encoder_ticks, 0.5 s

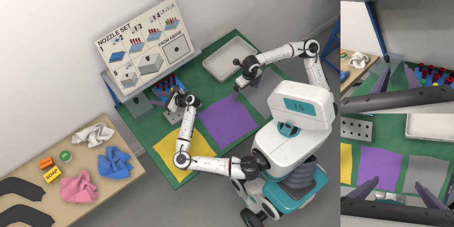R joints 128 16 -92 92 -53 97 -103, 371 -24 175, 0 0 -100, 0 -100 0, 128. L joints 81 47 -72 99 24 -86 74, 677 349 115, 79 43 -45, 47 -88 -1, 49. Torso joints 196. Base. Camera -244 720 1763, 42 -20 -88, -58 -81 -9
3501,2234,1000,3095,1440,3151,879,128,2967,2581,1228,3178,2316,1067,2888,49,196,0,0,2048

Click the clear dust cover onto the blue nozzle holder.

3500,2234,1000,3095,1440,3151,879,128,2949,2522,1202,3061,2189,1027,2968,52,196,0,0,2048
